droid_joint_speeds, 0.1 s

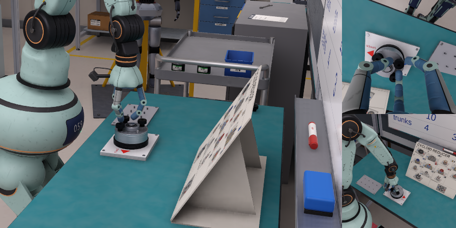R joints 25 7 142 10 24 -111, 249 -126 85, 0 0 -100, 23 97 0, 30, tips 0 -23 146, 20 11 147, -20 11 147. Torso joints 262. Base. Camera 662 -1606 656, -17 92 -34, 98 20 5

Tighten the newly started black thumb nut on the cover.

[0.00, 0.01, -0.01, 0.00, 0.02, -2.20, 0.79, 0.000, 0.000, 0.000, 0.000, 0.000, 0.000, 0.000, 0.000, 0.000, 0.000, 0.000, 0.000, 0.00]
